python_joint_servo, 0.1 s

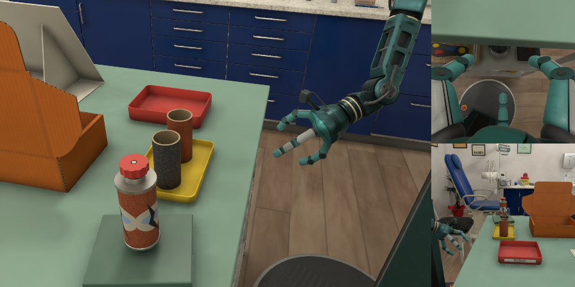R joints -98 -48 85 -120 -41 -79, 237 21 832, 64 22 -74, 4 -97 -25, 105, tips 0 -65 153, 51 30 153, -51 30 153. Torso joints 834. Base. Camera -33 720 1320, 48 -67 -56, -80 -60 4
arm.servo_j([-1.709, -0.836, 1.488, -2.091, -0.708, -1.370])
arm.gripper.move(0.105)
arm.move_thumb(0.000, -0.065, 0.153)
arm.move_index(0.051, 0.030, 0.153)
arm.move_middle(-0.051, 0.030, 0.153)
torso.move(0.834)
base.move(0.000, 0.000, 0.000)

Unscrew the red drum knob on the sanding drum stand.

arm.servo_j([-1.676, -0.809, 1.598, -1.929, -0.698, -1.472])
arm.gripper.move(0.087)
arm.move_thumb(0.000, -0.057, 0.153)
arm.move_index(0.041, 0.024, 0.153)
arm.move_middle(-0.041, 0.024, 0.153)
